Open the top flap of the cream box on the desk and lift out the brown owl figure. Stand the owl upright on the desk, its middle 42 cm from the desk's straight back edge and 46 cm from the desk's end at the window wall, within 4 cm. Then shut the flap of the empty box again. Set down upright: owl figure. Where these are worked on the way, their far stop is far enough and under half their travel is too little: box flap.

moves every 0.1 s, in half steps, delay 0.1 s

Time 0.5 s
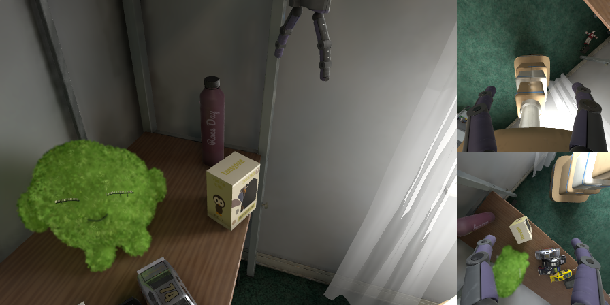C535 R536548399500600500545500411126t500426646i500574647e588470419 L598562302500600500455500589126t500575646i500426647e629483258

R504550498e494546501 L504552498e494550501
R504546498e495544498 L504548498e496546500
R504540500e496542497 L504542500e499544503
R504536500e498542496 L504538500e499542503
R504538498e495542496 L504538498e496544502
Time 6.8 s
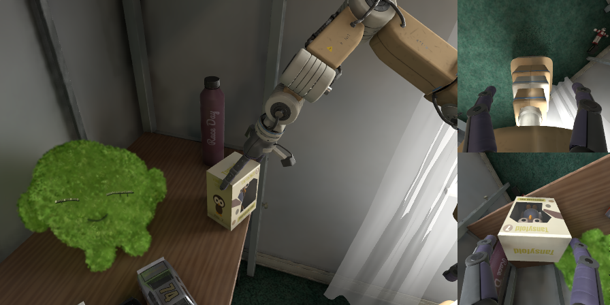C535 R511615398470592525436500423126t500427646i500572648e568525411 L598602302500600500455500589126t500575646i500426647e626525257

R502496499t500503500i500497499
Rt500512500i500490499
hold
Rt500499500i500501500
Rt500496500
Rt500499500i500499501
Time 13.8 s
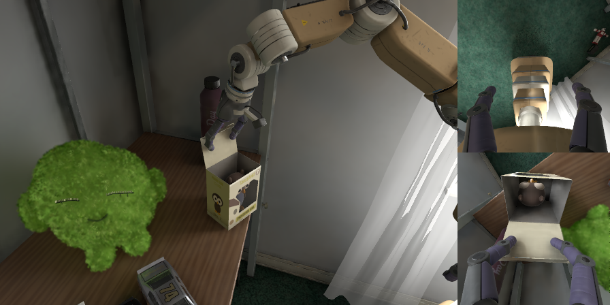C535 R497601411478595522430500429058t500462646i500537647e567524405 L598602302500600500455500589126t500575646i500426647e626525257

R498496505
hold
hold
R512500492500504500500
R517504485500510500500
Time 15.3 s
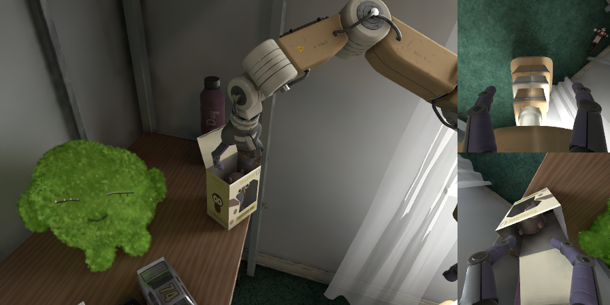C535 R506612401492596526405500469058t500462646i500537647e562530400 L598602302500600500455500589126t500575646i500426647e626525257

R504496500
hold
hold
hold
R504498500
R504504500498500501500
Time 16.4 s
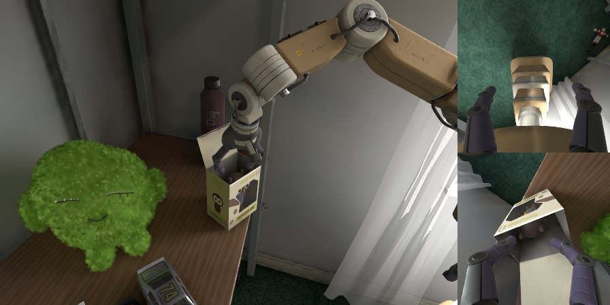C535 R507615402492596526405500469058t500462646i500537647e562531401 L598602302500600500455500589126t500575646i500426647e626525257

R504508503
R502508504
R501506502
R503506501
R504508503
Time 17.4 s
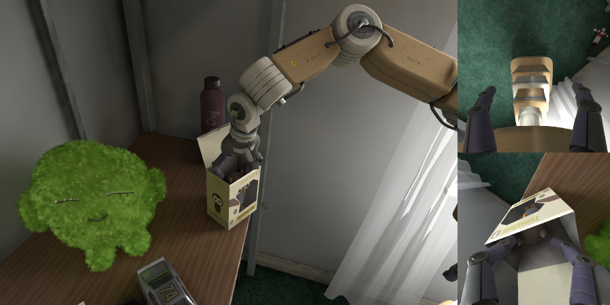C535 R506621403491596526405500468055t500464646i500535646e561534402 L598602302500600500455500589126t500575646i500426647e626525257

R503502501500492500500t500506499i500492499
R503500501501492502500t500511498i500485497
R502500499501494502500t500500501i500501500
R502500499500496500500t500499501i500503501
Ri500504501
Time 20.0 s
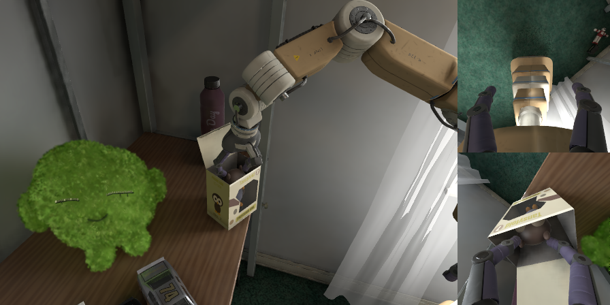C535 R506617403490596525407500464044t500469646i500530646e562531403 L598602302500600500455500589126t500575646i500426647e626525257

hold
hold
R504496500
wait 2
R504484500500492500500
R504474500500480500500
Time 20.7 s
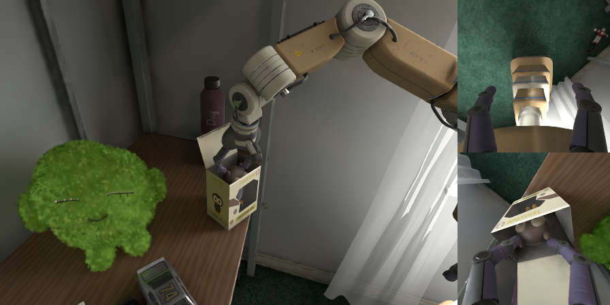C535 R506615403490596525408500462044t500470646i500530646e563530403 L598602302500600500455500589126t500575646i500426647e626525257

R504464498500472500500
R504458498500466500500
R504454500501464502500
R504454500501464502500
R504454500500462500500
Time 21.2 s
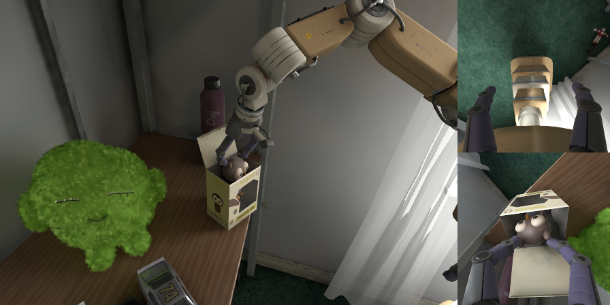C535 R506606403482596521421499438044t500470646i500530646e568524408 L598602302500600500455500589126t500575646i500426647e626525257

R504454500502464499500
R504452498503464501500
R504450498501462502500
R504450500501464502500
R504448500502464504500
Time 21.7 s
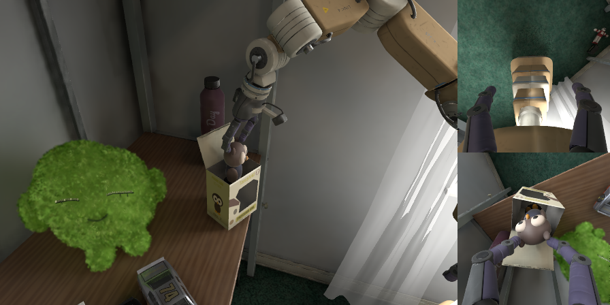C535 R506595403475596515447499415044t500470646i500530646e575518413 L598602302500600500455500589126t500575646i500426647e626525257

R504448500502464504500
R504448498502464504500
R500450496502464504500
R495456489502464504500
R484468472501464502500
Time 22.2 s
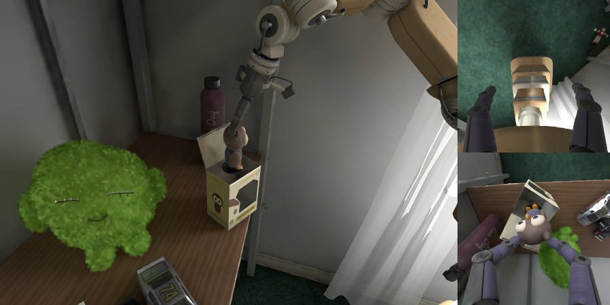C535 R505582403469595507478500403044t500470646i500530646e580513415 L598602302500600500455500589126t500575646i500426647e626525257

R472478458499466503500
R462488448498468501500e466514461
R456496441498468501500e457522452
R455506438498470501500
R459514438498472501500
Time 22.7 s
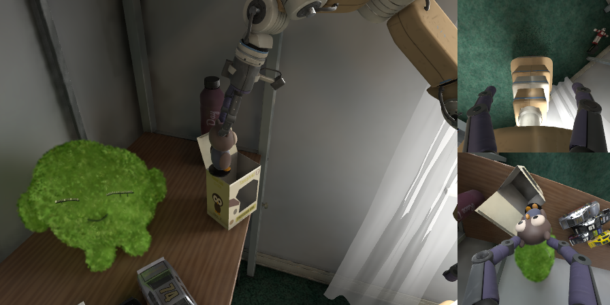C535 R494580389468595495511499401044t500470646i500530646e573515404 L597602302500600500455500589126t500575646i500426647e626525257

R466532443498476501500
R474552453500480500500
R483566462500486500500e465548484
R487574466497488499500
R489576470497490499500
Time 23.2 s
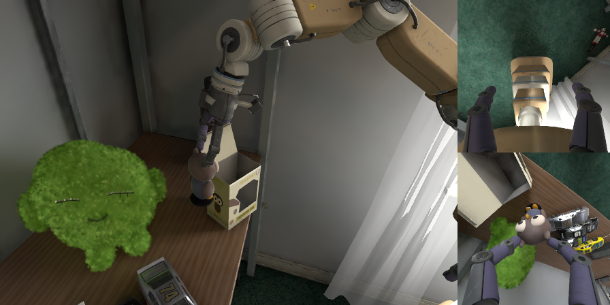C535 R487593377470595490527498404044t500470646i500530646e564525397 L598602302500600500455500589126t500575646i500426647e626525257

R492574471499490498500
R494570476
R495566482499496498500
R497556490
R501548493500498500500
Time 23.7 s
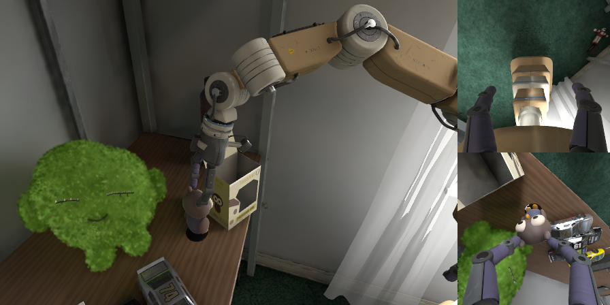C535 R484613371473596488533497406044t500470646i500530646e558536394 L598602302500600500455500589126t500575646i500426647e626525257

R504536498
R504526500
R504516500
R504510500
hold
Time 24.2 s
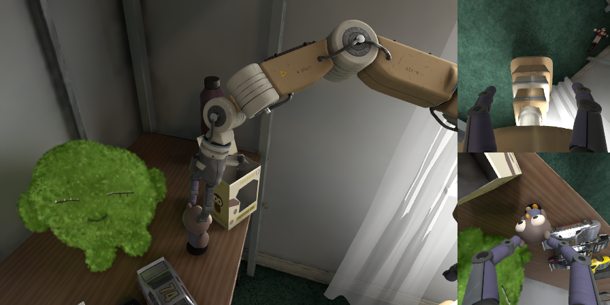C535 R484622370473596488533497406044t500470646i500530646e557540394 L598602302500600500455500589126t500575646i500426647e626525257

hold
hold
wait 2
R504496498
R504500498
R504502500
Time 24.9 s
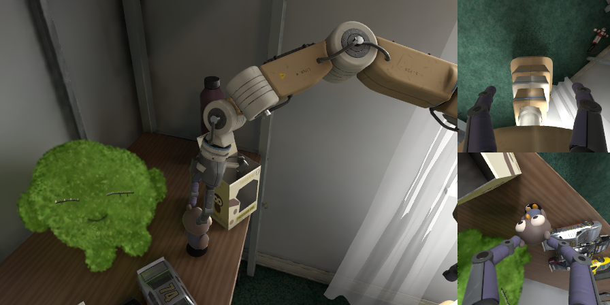C535 R484622370473596488533497406044t500470646i500530646e557540394 L598602302500600500455500589126t500575646i500426647e626525257

R504500500
R504498500
R504500498
hold
R504496500
hold
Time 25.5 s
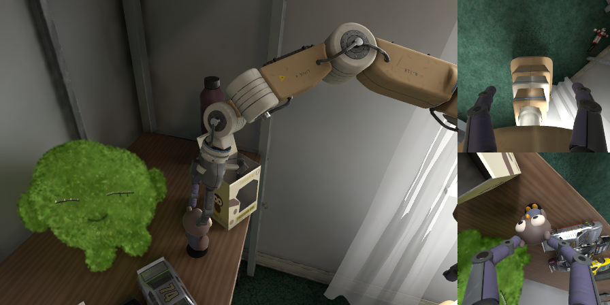C535 R484623370473596488533497406044t500470646i500530647e557540394 L598602302500600500455500589126t500575646i500426647e626525257

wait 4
Rt500514496i500478493
Rt500505499i500492499
Rt500499500i500501500
Rt500497500i500503500
Rt500495500i500504500
Rt500492500i500508500
Rt500494500i500506500
hold
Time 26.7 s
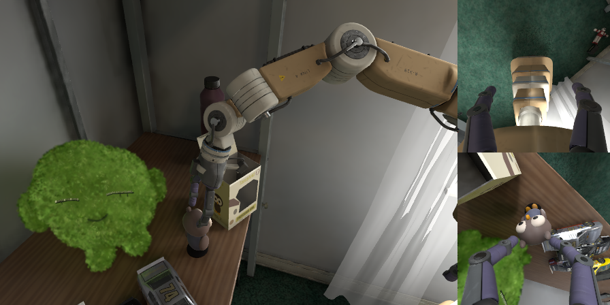C535 R484623370473596488533497406059t500462646i500537647e557540394 L598602302500600500455500589126t500575646i500426647e626525257

Ri500501500
hold
hold
R504478500
R504460503
R504448512500496500500
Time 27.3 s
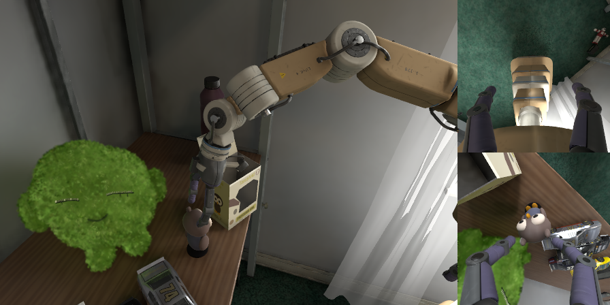C535 R484619371473596487533497406063t500460646i500539647e558538394 L598602302500600500455500589126t500575646i500426647e626525257

R499444525500492500500
R497444547501484502500
R494448564501478502500
R494450571501478502500
R493450573501478502500
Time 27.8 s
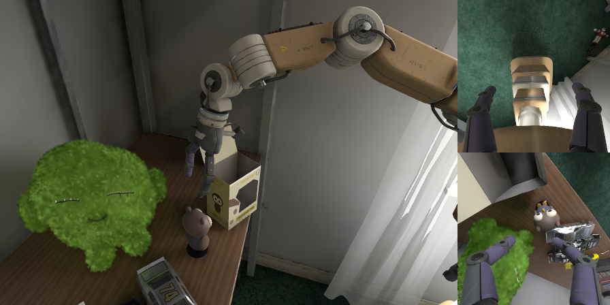C535 R482605386474595483549498413063t500460646i500539647e560533398 L598602302500600500455500589126t500575646i500426647e626525257

R500452574502476504500
R512458568502478504500
R531470565501484502500
R546484559503488501500
R556492552503490501500
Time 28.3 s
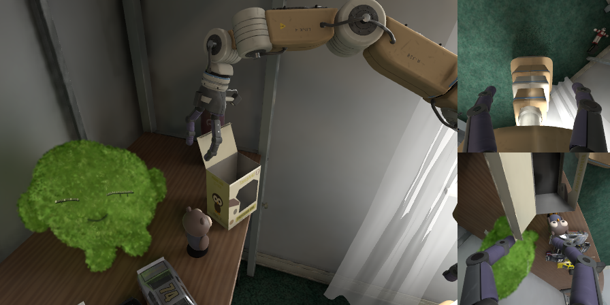C535 R486598401475595480562500421063t500460646i500539647e565529408 L598602302500600500455500589126t500575646i500426647e626525257

R559496544500492500500
R549498533500494500500
R534500523502496499500
R525498514
R517496507
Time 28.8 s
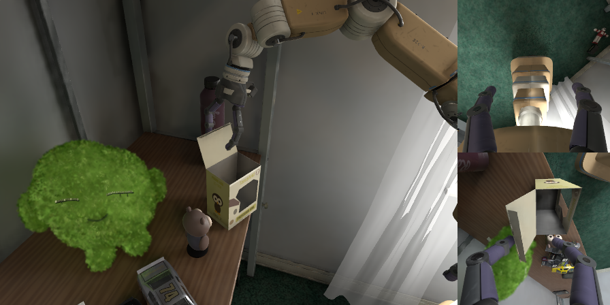C535 R497598410476595480565500424063t500460646i500539647e573525419 L598602302500600500455500589126t500575646i500426647e626525256

R510496502
hold
R504496500
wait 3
R508494494498498501500
R512492489
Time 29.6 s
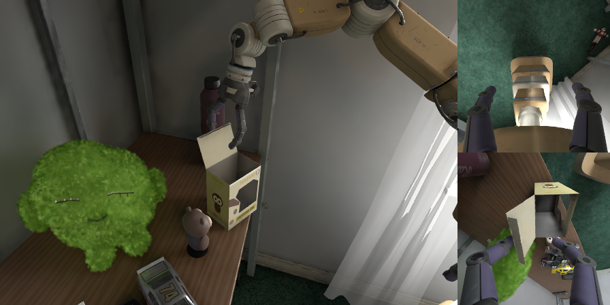C535 R497598410477595480565500424063t500460646i500539647e574524420 L598602302500600500455500589126t500575646i500426647e626525257

R516490487
R518490486
R520490483
R521492480
R523494479
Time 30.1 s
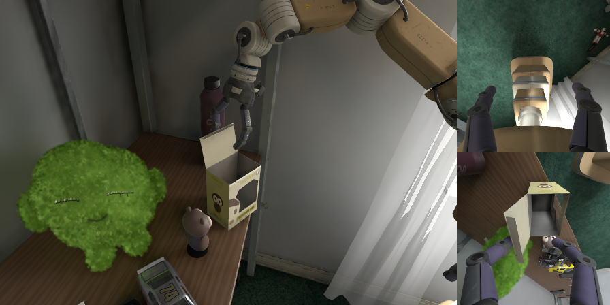C535 R501596407476595479566500425063t500460646i500539647e577522422 L598602302500600500455500589126t500575646i500426647e626525257

R522494482
R518496486
R516498487
R512498492
hold
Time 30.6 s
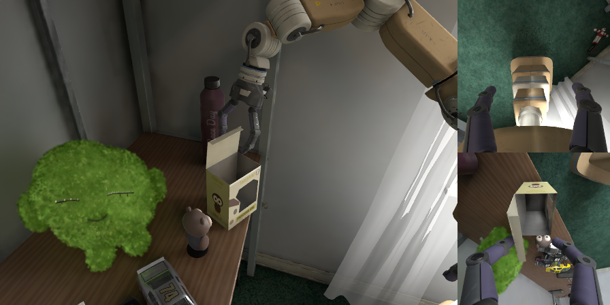C535 R505596403476595479566500425063t500460646i500539647e579521424 L598602302500600500455500589126t500575646i500426647e626525257

R504496498
hold
hold
hold
R510498493501502502500
R518502486
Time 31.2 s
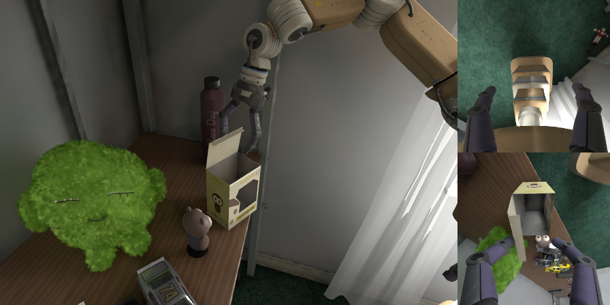C535 R505596402476595479566500425063t500460646i500539647e580521425 L598602302500600500455500589126t500575646i500426647e626525257

R524506481
R526508476
R527514473
R527518475e497516513
R525522478
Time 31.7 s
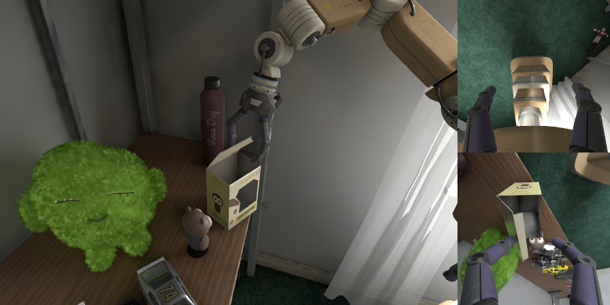C535 R511600396476595480565501424063t500460646i500539647e582522428 L598602302500600500455500589126t500575646i500426647e626525257

R522524482
R518526486
R514526488
R511522490
R508518494
